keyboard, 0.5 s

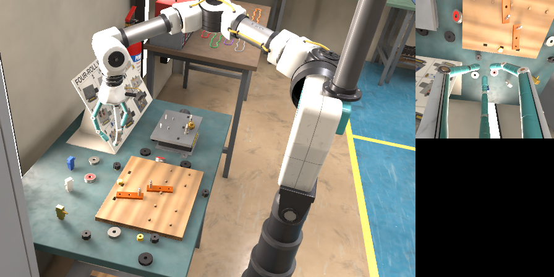R -208 774 1055, 0 100 -1, -55 0 -84, 29, tips 0 -21 199, 18 10 199, -18 10 199. Camera 918, 7 57 82, 99 -12 0

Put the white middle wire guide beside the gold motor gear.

> a80 f35 s70 e3
